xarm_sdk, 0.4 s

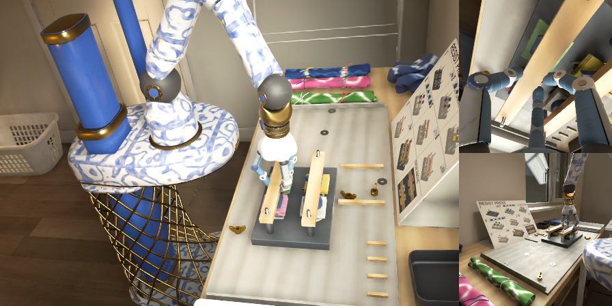R 390 -181 92, -8 0 -100, 100 -2 -8, 27, tips 0 -28 147, 13 13 143, -13 13 143. Base. Camera 604 -1027 830, -29 76 -58, 96 23 -18
arm.set_servo_cartesian([390.2, -181.1, 92.3, -175.3, 0.3, 89.1])
arm.set_gripper_position(161)
arm.move_thumb(0.0, -28.0, 146.7)
arm.move_index(12.7, 12.8, 143.2)
arm.move_middle(-13.1, 12.7, 143.2)
base.move(0.0, 0.0, 0.0)

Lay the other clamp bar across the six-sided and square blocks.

arm.set_servo_cartesian([390.3, -181.1, 91.1, -175.4, 0.3, 89.0])
arm.set_gripper_position(188)
arm.move_thumb(0.0, -30.6, 146.9)
arm.move_index(15.2, 14.3, 143.3)
arm.move_middle(-15.4, 14.2, 143.3)
base.move(-0.2, -0.1, 0.0)
